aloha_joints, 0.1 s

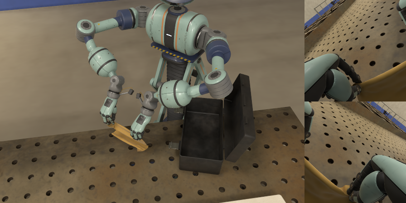R joints 99 23 -119 105 -134 59 -83, 568 -42 130, 3 1 -100, 99 10 3, 0, tips 14 39 124, 23 45 124, 6 50 126, -10 43 56. L joints 99 35 -121 112 44 -62 98, 557 127 127, 1 0 -100, -100 -3 -1, 0, tips 19 -49 120, 26 -58 126, 4 -42 120, -10 -43 56. Torso joints 465. Camera 1162 731 1212, -54 -45 -71, -61 79 -4
[1.736, 0.609, -2.112, 1.959, 0.770, -1.080, 1.718, 0.00, 0.019, -0.049, 0.120, 0.026, -0.058, 0.126, 0.004, -0.042, 0.120, -0.010, -0.043, 0.056, 1.726, 0.405, -2.085, 1.840, -2.332, 1.035, -1.453, 0.00, 0.014, 0.039, 0.124, 0.023, 0.045, 0.124, 0.006, 0.050, 0.126, -0.010, 0.043, 0.056, 0.465]

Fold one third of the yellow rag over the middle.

[1.811, 0.653, -2.095, 2.041, 0.830, -1.102, 1.674, 0.00, 0.019, -0.067, 0.110, 0.021, -0.040, 0.118, 0.005, -0.039, 0.117, -0.010, -0.042, 0.056, 1.796, 0.424, -2.059, 1.925, -2.266, 1.088, -1.453, 0.00, 0.019, 0.071, 0.109, 0.018, 0.033, 0.118, 0.005, 0.034, 0.116, -0.010, 0.042, 0.056, 0.464]
